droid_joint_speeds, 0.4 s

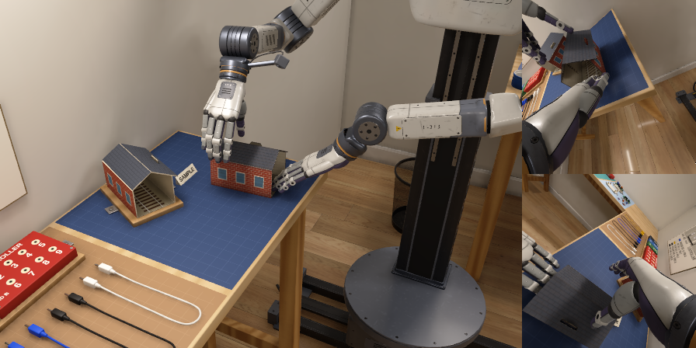R joints -8 40 10 111 45 -67 -5, 469 -393 960, 1 0 -100, 98 18 1, 96, tips 15 -12 123, 21 106 124, 4 107 125, -12 107 122, -28 103 103. L joints 47 -2 -91 71 47 -44 1, 400 -209 843, 0 4 -100, -21 98 4, 29, tips 56 -104 74, 27 -143 96, 4 -153 102, -18 -145 97, -40 -123 85. Torso joints 848. Base. Camera 1329 124 1533, -74 -39 -55, -46 89 -1

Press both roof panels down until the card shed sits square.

[-0.13, -0.03, 0.04, 0.02, -0.01, 0.09, -0.04, 0.00, 0.000, 0.000, 0.000, 0.000, 0.000, 0.000, 0.000, 0.000, 0.000, 0.000, 0.000, 0.000, 0.000, 0.000, 0.000, 0.00, 0.00, 0.00, 0.00, 0.00, 0.00, 0.00, 0.85, 0.000, 0.000, 0.000, 0.000, 0.000, 0.000, 0.000, 0.003, 0.003, 0.000, 0.000, 0.000, 0.000, 0.000, 0.000, 0.000, 0.000, 0.000, 0.000]
